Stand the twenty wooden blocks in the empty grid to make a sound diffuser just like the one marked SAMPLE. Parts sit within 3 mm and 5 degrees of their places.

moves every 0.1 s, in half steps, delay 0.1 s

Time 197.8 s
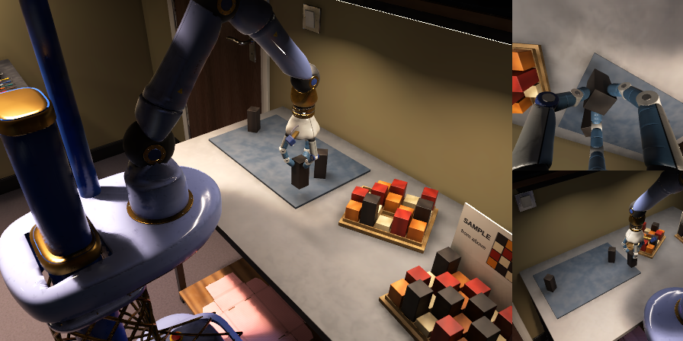C534 R529670508500600500446500584034t500479645i524511646m475512646e479553475

R566470464498538499500i483496494
R566468464498538499500m517496494
R564470466500536500500i483496493
R563470467500536500500
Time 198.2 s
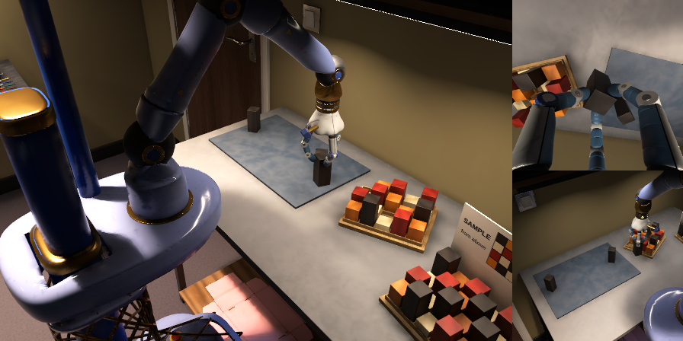C534 R542663502500600500468500595034t500479645i524512646m475512646e482554473

R564468466500536500500
R564470466500536500500m517496494
R564474466498536499500i483497494
R564478466498536499500t500504499m517497494
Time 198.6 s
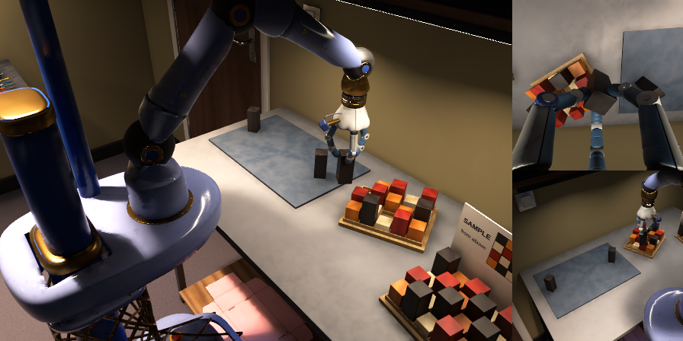C534 R558656493499600500499500600034t500479645i524512646m475512646e488558472

R564482466498536499500
R564486466498536499500
R564488466501536498500
R560492468501534498500
